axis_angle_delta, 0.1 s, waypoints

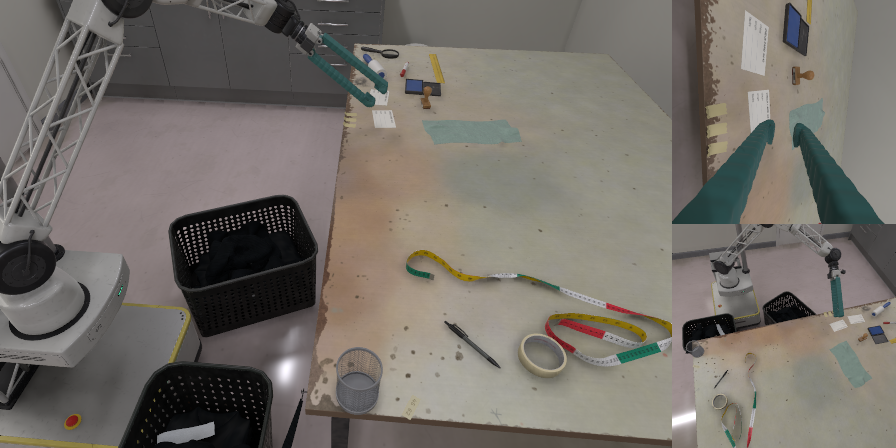R 951 746 931, 80 -6 -59, 59 -8 81, 41. Camera 923 -676 1617, -5 73 -68, 100 8 1

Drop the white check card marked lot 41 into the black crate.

position: 5.8 2.1 -0.9; rotation: -0.21 -0.78 0.59 7.3
